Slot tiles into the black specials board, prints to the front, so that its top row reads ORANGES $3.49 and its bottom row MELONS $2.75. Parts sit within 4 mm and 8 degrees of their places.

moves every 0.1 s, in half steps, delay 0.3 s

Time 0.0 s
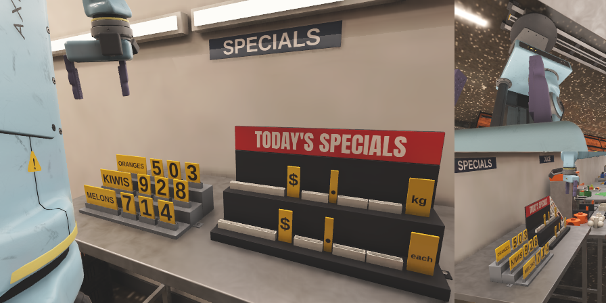C513 R450503373502600508597496522072e465453289

hold
B500505500
B500518500
B500533500
B500543500
B500543501
B500534501
B500518500
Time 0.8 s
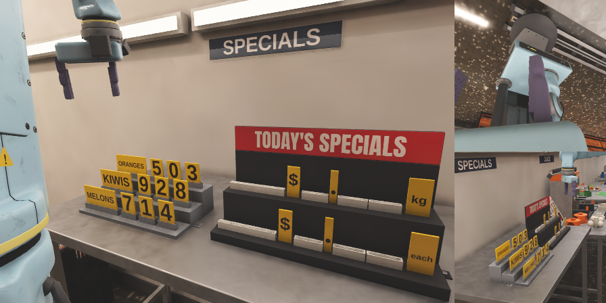C513 R442503377502600508597496522072e458453292

hold
hold
hold
hold
hold
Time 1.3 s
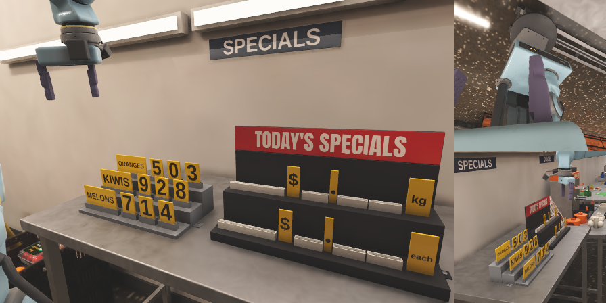C513 R431503383502600508597496522072e445453299

hold
R497504511501496502460
R493510527502492503460
R484520553501486506460
R476528576502480508462
R471532590505476509500
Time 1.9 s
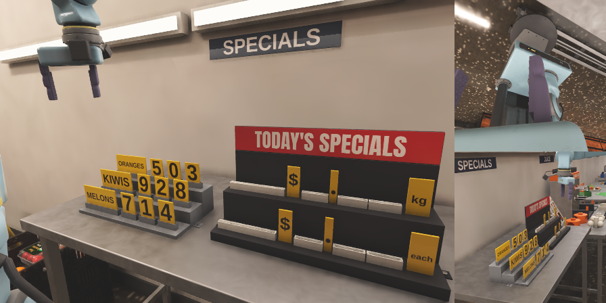C513 R431503383502600508597496523070e445454299

R469532598509470511500
R468534601510466513500
R469534603511464515500
R467534604513462515500
R471534602515462514500
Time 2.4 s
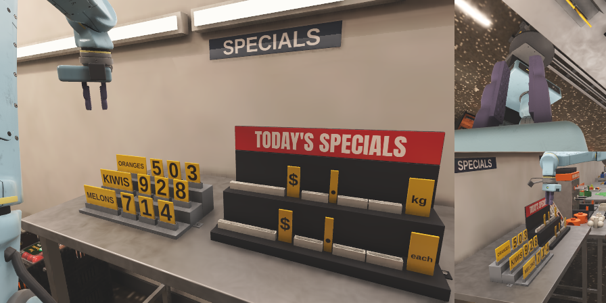C513 R424511406491599511589503545022e439459317

R471536602515462514500
R473540603517464513500
R479544601517466513500
R484548597516470512500
R491556586515474510500
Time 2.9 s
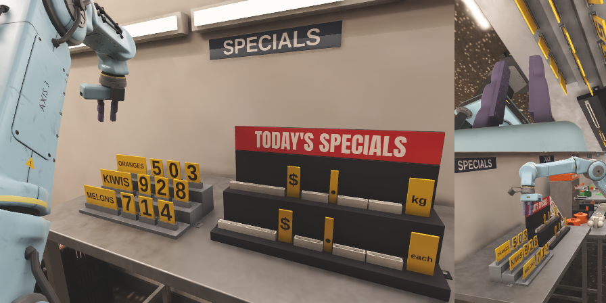C513 R416521434473595516568507573022e438474342

R498556570514478508500
R504544548510486506500
R503530526506492503500
R500514509
hold
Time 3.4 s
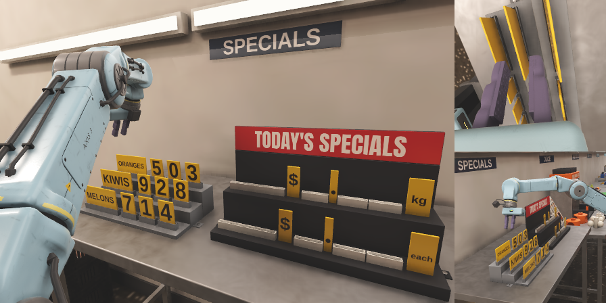C513 R414535456460590520548502588022e442497364

hold
hold
hold
hold
R499506507
R503516517501500502500
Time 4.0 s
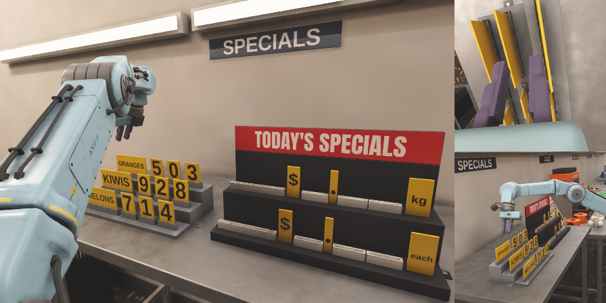C513 R414538458459589521546500589022e443501367

R503538526502500503500
R504552528502500503500
R501558518502498503500
R499560507502498503500
R499552498502500503500
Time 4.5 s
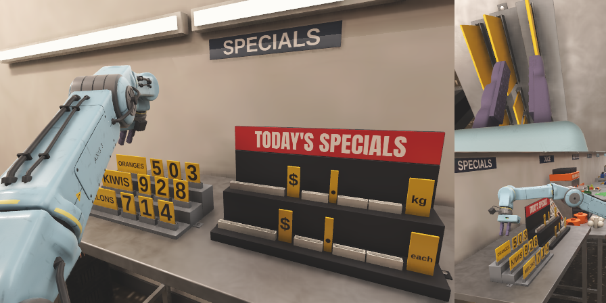C513 R414543462458588522546500589022e444506370

R499544498
R501532497
R499524498
R499512498
hold
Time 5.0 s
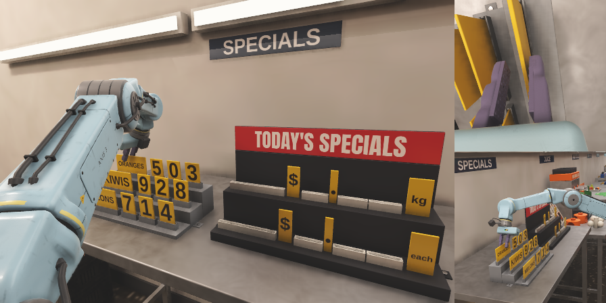C513 R414557464455587522545500589022e445508371

hold
R500500500
R500500500500500500478
R498502497
R496502493
hold
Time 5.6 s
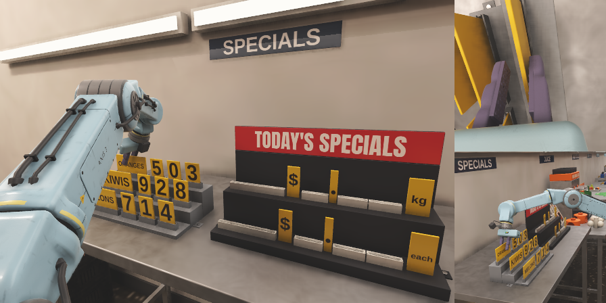C513 R414559463455587522545500589022e445508371

R499498498
R500488500
R500472500
R499456494
R500444484
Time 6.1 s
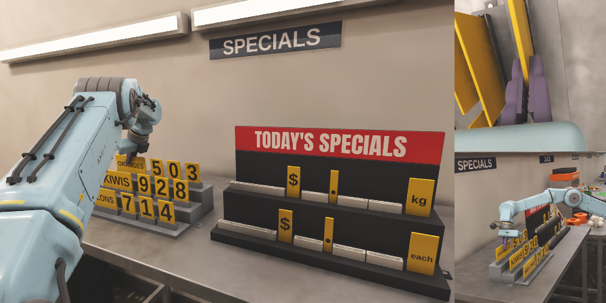C513 R414560462455587522545500589003e445506370

R512442461
R529450442
R552458429
R568468425
R575476425
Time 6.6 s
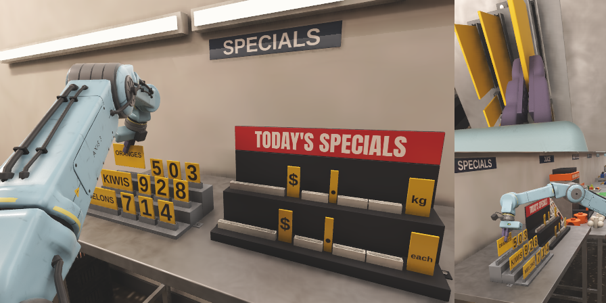C513 R414548458455587522545500589003e445498366

R578480430
R584484434
R588484436
R589486438
R590488440
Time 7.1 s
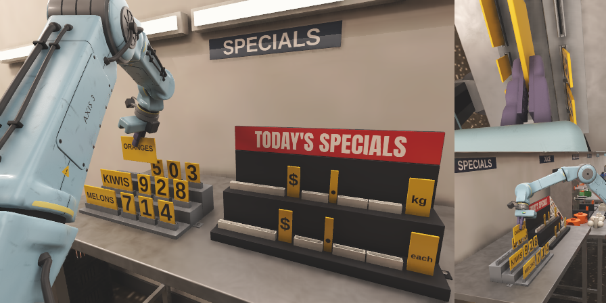C513 R432540439455587523545500589003e455477348

R592490443
R593490445
R594490447
R592492448
R594494451
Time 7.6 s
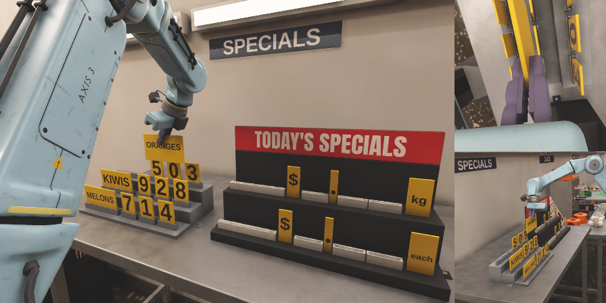C513 R456536422455587523545500589003e465468334

R598496454
R600498457
R600502461
R600508469
R602516477
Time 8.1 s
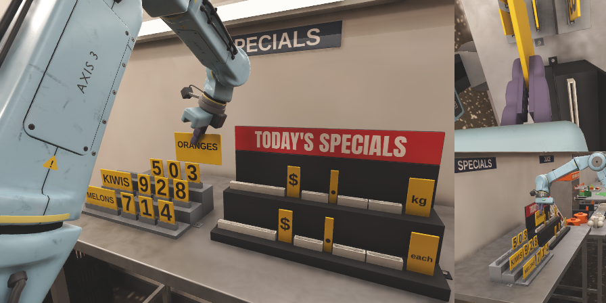C513 R482534408455587522545500589003e473465325

R588528493
R569536509
R541532516
R520524514500502500500
R507512508
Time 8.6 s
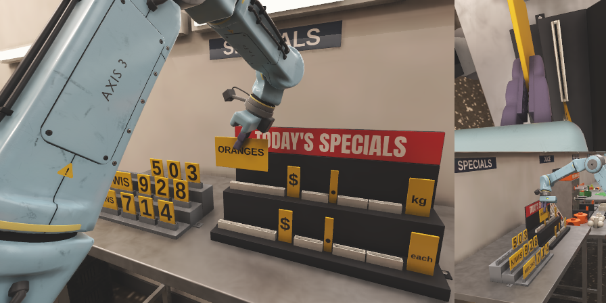C513 R508537401455587522545500589003e485469326

hold
hold
hold
R507506508
R511512515e519514510
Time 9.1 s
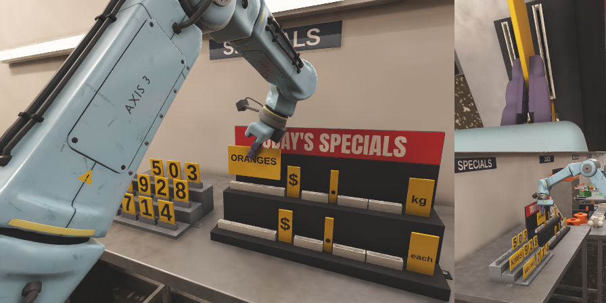C513 R515543404455587522546501589003e490473330

R511520515500498500500e518516511
R508522509
R501524506
R501524502
R499524498
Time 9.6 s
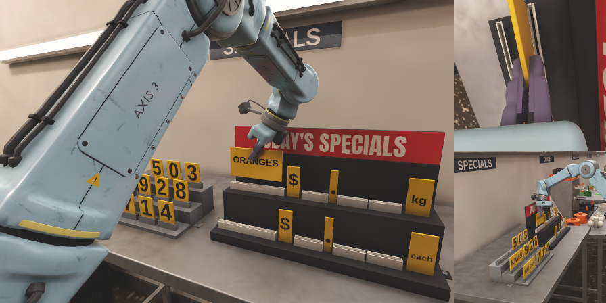C513 R516545406455587522545501589003e493476332

R499524498
R500520500
R500518500
hold
R500502500
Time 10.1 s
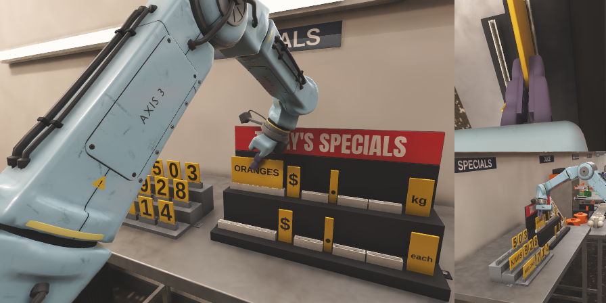C513 R517551406455587522545500589003e494478334

hold
hold
R500500500500500500516
R501500502
R502498503
R502496503
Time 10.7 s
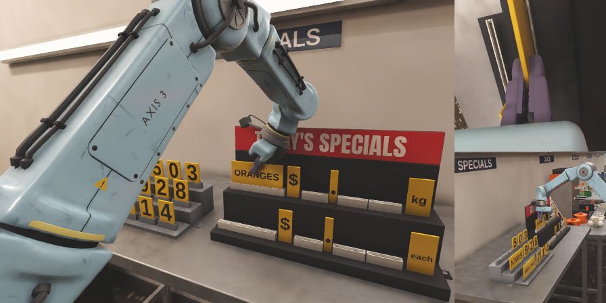C513 R517554406455587522545500589003e494478334

R499486503
R499474503
R499450503
R498430504
R484422509
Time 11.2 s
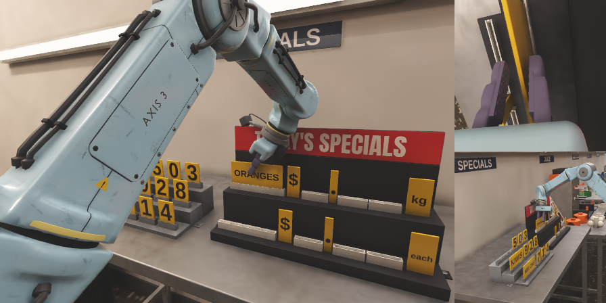C513 R517553407455587522545500589022e494478335

R469426518
R447446528499500498500
R428462536498500497500
R416480543498500497500
R413496545498500497500
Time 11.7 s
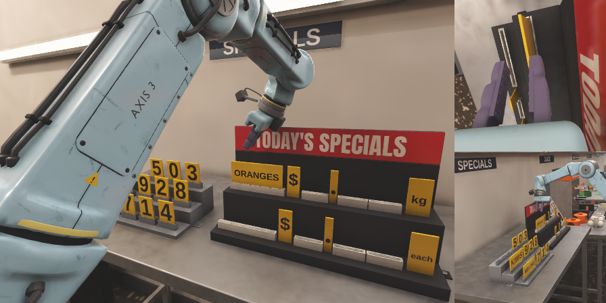C513 R514535409455587522545500589022e490475333

R409508547498500497500
R410516549500500496500
R416528550500500496500
R424540548498500497500
R441556543498500497500
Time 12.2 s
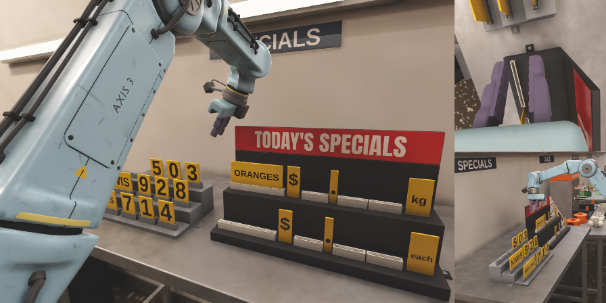C513 R491531421458589520545501589022e479473337

R461568536
R482572524499502498500
R495572515
R499558505
R499548498
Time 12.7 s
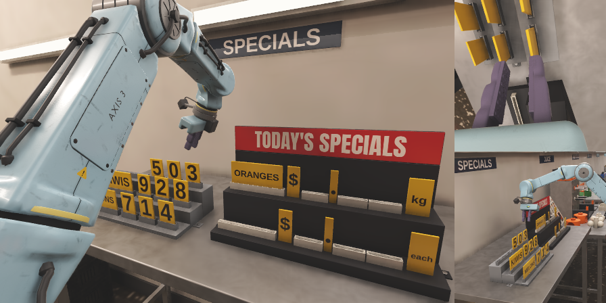C513 R474543433461590519545500589022e471478346

R500534496
R501526497
R500514500
hold
hold
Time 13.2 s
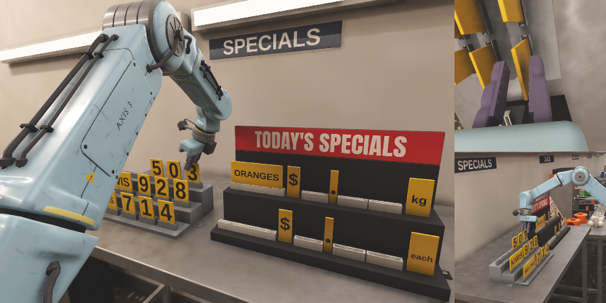C513 R472557434462590519546500589022e472483351

R497500495500498500478
R495500491
hold
R499498498
R500488500
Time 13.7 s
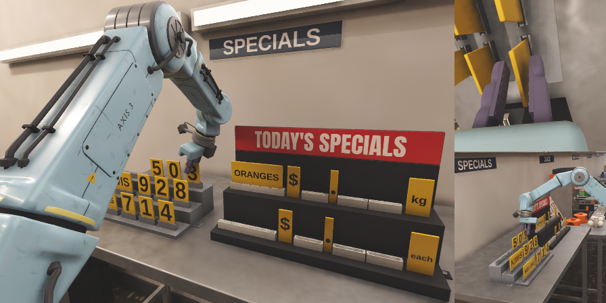C513 R472560434462590519546500589022e472483351

R499474498
R499456494
R498444485
R508440461
R524448441
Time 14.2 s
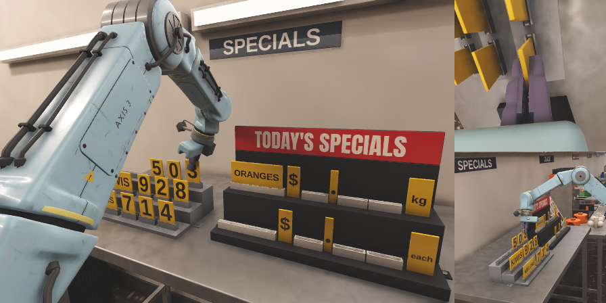C513 R472557433462590519545500589003e471481350

R544456427
R558464423
R570472425
R578478430
R582482435
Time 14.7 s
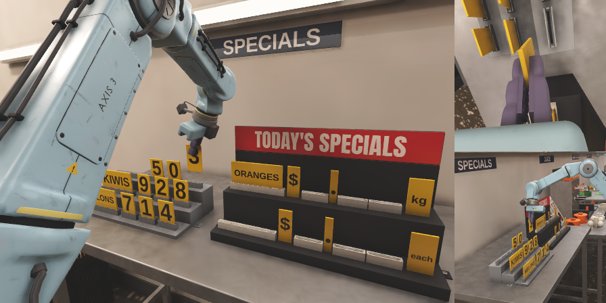C513 R475544423462590519545500589003e471472338

R585484435
R587486439
R589486442
R592488448
R593492449
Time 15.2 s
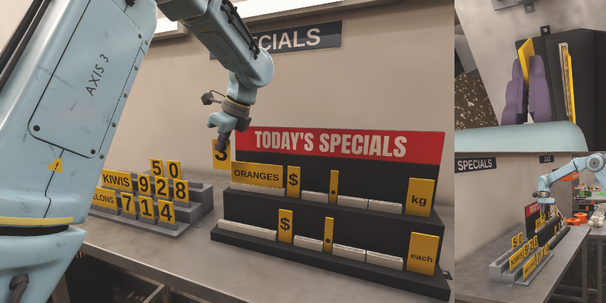C513 R497537402462590519545500589003e477466326

R594496456
R597500461
R602508469
R598516481
R584528498
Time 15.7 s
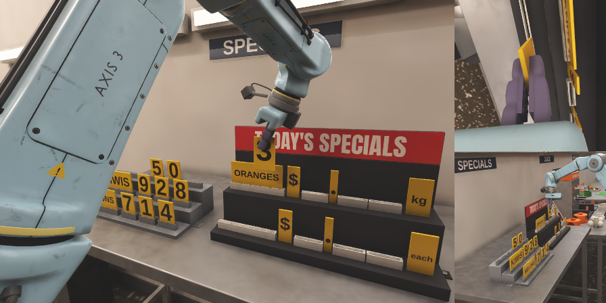C513 R522534388462590519545500589003e487467321

R562538513e555544519
R539534519
R521524516
R506512510
hold
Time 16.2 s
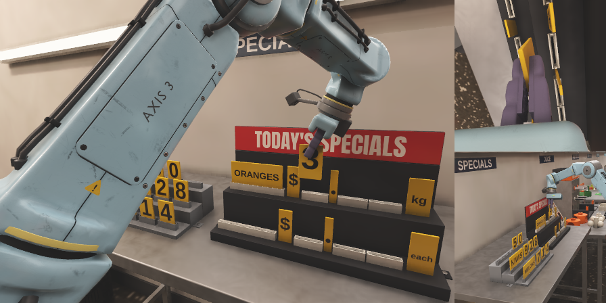C513 R545539384461590519545501589003e503477325

hold
hold
R501506506
R505512513
R506518515
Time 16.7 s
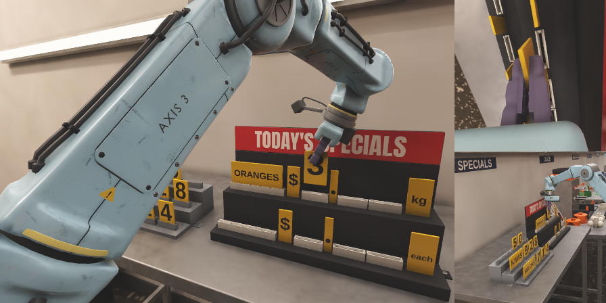C513 R549543387462590519545500589003e506481327

R505520509
R502522503
R501522502
R500524500
R500526500
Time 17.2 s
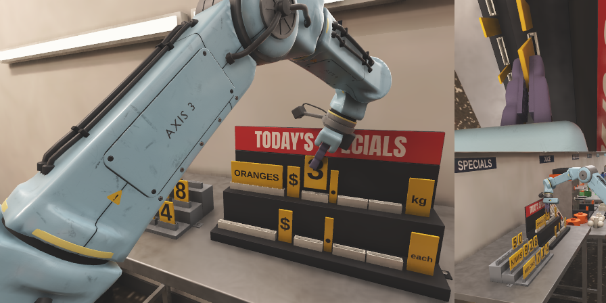C513 R550547390462590519545500589003e508483329

R500522500
R500516500
R500508500
hold
hold
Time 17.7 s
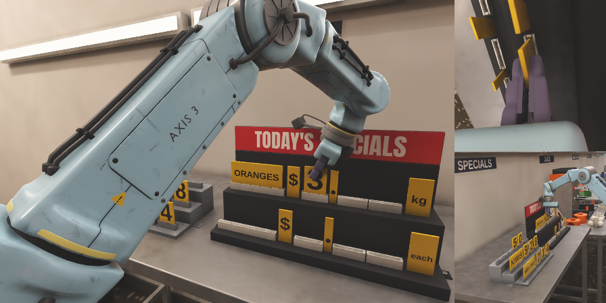C513 R550553390462590519545500589003e509485330

R500500500500500500516
R501500502
R502498503
R500494504
R499484503
R501472502
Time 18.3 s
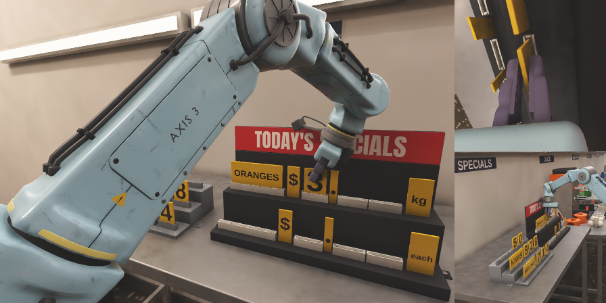C513 R550554390462590519545500589014e509485330

R499450503
R493432504
R475430505
R457442506
R433466511
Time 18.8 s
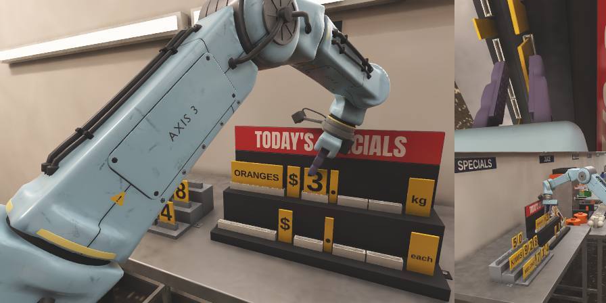C513 R550548391462590519545500589022e508484330

R410484516
R400502518499500498500
R399514516
R399522516
R399528516
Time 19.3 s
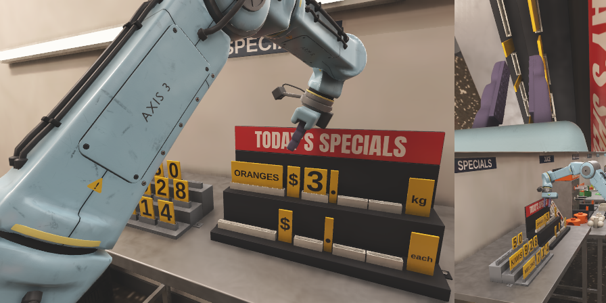C513 R538535393462590519545500589022e498475327

R402530514499500498500
R400532515
R400534515499500498500
R403538516
R403538516499500498500
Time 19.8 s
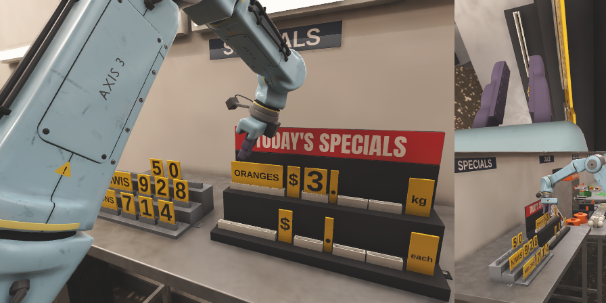C513 R508541398463591518545500589022e482467326

R405538515
R405540515
R408544516
R412548515499500498500
R422554512
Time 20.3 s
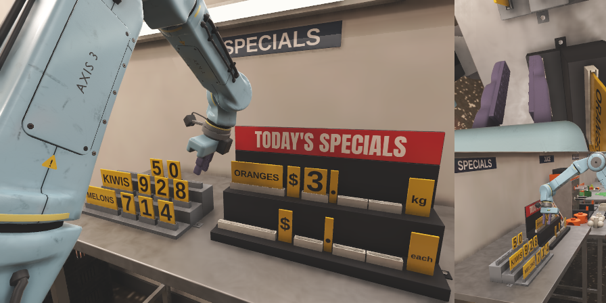C513 R481551402465592518545500589022e471465327

R445558508
R470558503
R488552500
R496546498
R499536498
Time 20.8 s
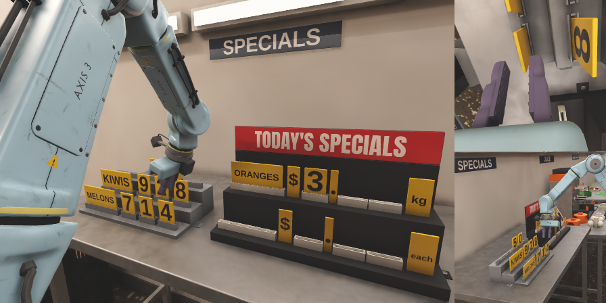C513 R460566405465592517545500589022e464468334

R498528497
R501514497
R502504499
hold
hold
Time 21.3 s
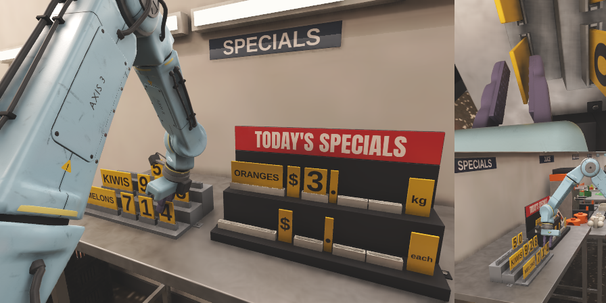C513 R458577405465592517545500589022e466472339

R498500497500500500478
R496500493
hold
R499498498
R500486500
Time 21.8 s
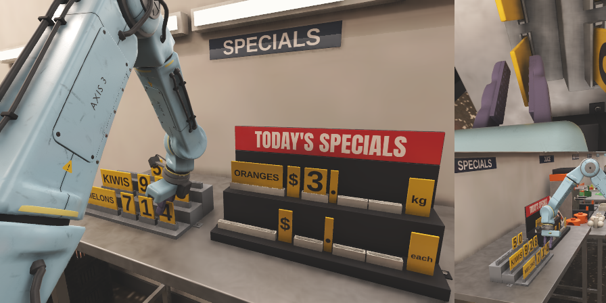C513 R458578404465592518545500589018e466472340

R500472500
R504450500
R514436497
R540434489
R565444481
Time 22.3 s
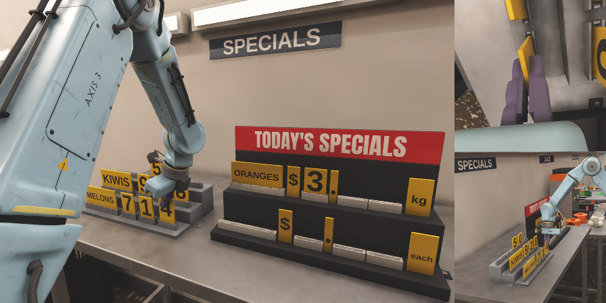C513 R457573404465592517545500589003e465470337

R587452478
R596456475
R602462472
R603464471
R603466471
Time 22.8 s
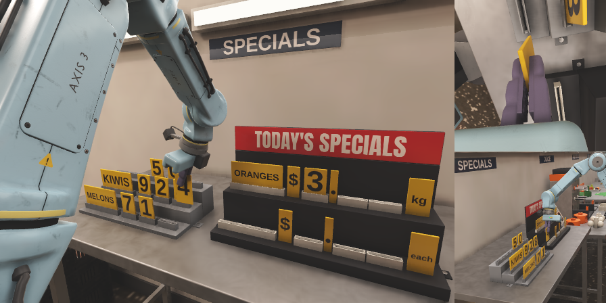C513 R473557400465592518545500589003e467465328

R602468472
R602470472
R602470472
R602472472
R602474474e553516495
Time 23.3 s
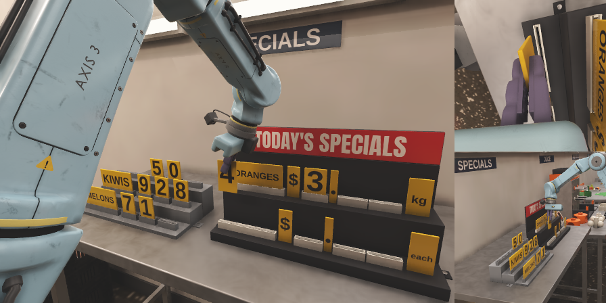C513 R501548392465592517545500589003e476464323

R602474474
R606476472
R605478475
R606482476
R609488477
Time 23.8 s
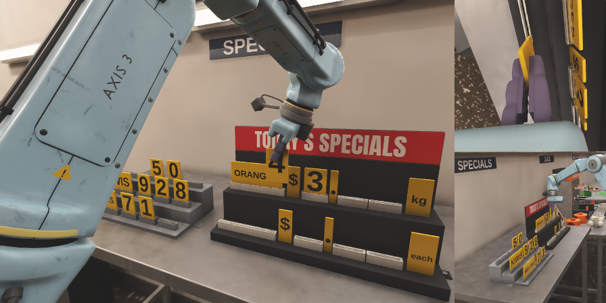C513 R526541385465592517545500589003e489468322

R605498479
R592514484
R574526492
R547532501
R521528504
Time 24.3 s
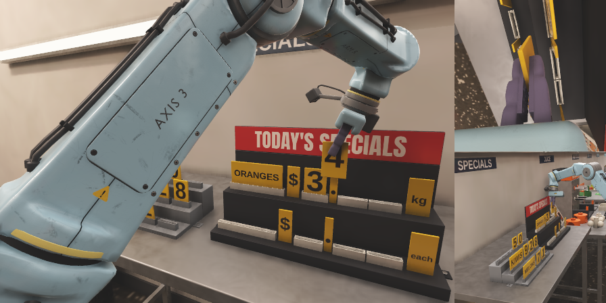C513 R558537378465592517545500589003e507479323

R505516504
hold
hold
hold
R501506506
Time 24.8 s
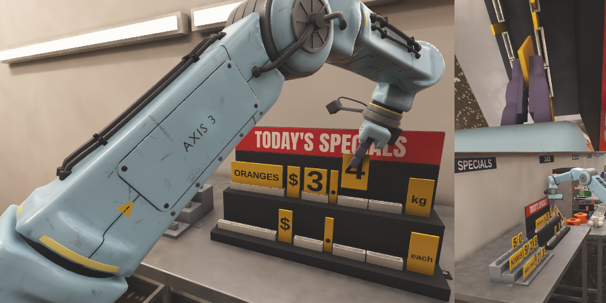C513 R567543378465592518545500589003e516488325

R505512513
R505518513
R503520510
R503522505
R501524502
R500526500
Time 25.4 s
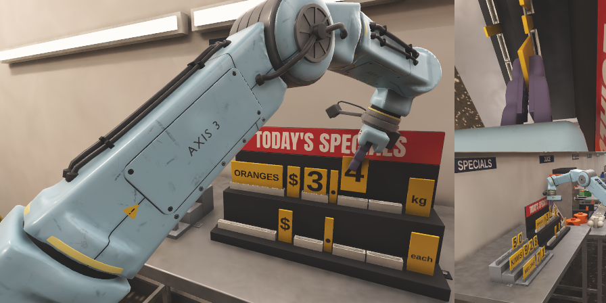C513 R568546380465592518545500589003e517490327

R500526500
R500522500
R500516500
hold
hold
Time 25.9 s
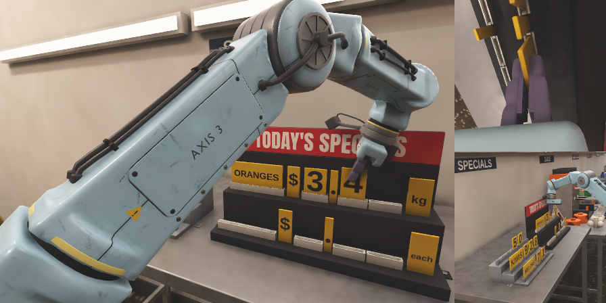C513 R568553381465592518545500589003e518492328

hold
R500500500500500500516
R501500502
R500498504
R500494504
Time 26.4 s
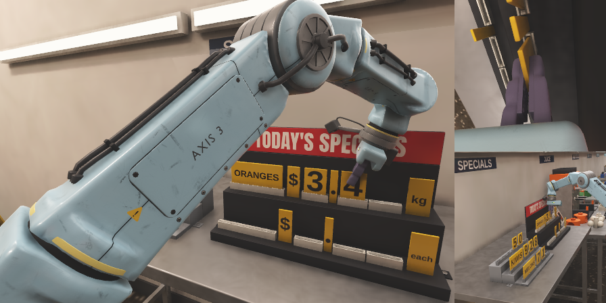C513 R568554381465592518545500589003e518492328

R502484503
R501470502
R497448502
R488430507
R465430515
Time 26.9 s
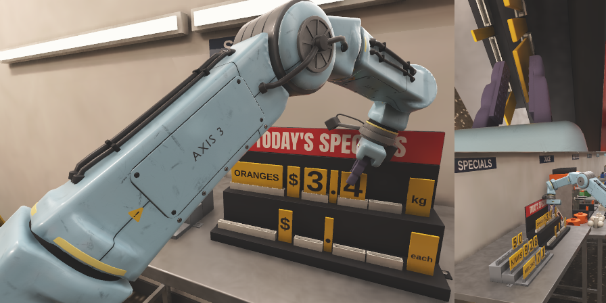C513 R568552382465592518545500589022e518493328

R440442525
R416462534
R403478539
R397490542
R399498541501500502500
